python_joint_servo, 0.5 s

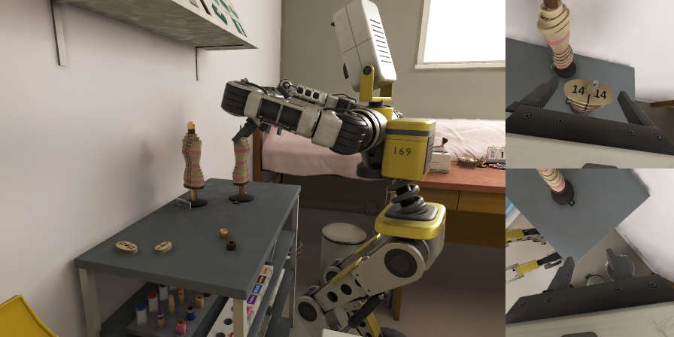R joints 101 40 -81 78 -72 92 -38, 521 -167 238, 6 33 -94, 98 -17 0, 60. L joints 109 28 -92 113 -115 100 101, 488 107 243, 66 24 -71, 34 -94 0, 110. Torso joints 284. Base. Camera -234 1014 391, 58 -78 -23, -81 -59 0
right.servo_j([1.763, 0.696, -1.414, 1.370, -1.257, 1.604, -0.660])
right.gripper.move(0.060)
left.servo_j([1.904, 0.484, -1.606, 1.981, -2.015, 1.752, 1.760])
left.gripper.move(0.110)
torso.move(0.284)
base.move(0.000, 0.000, 0.000)

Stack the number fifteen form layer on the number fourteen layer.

right.servo_j([1.763, 0.694, -1.415, 1.369, -1.258, 1.604, -0.659])
left.servo_j([2.017, 0.551, -1.615, 2.127, -1.893, 1.763, 1.827])
